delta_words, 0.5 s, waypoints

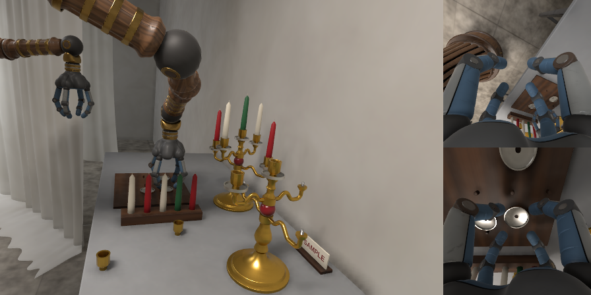R -175 415 1025, 0 100 0, 90 0 -44, 68, tips 0 -44 179, 43 0 179, 0 44 179, -44 0 179. L -631 210 1194, 1 100 0, -5 0 100, 59, tips 0 40 179, 39 0 179, 0 -39 179, -39 0 179. Camera 468, 3 24 97, 99 -11 0

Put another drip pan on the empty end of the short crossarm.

R left 1 down 25 near 3 open 1t500501500i500499500m500500500r500501500 L right 0 close 1t500501500i500500500m500500500r500500500
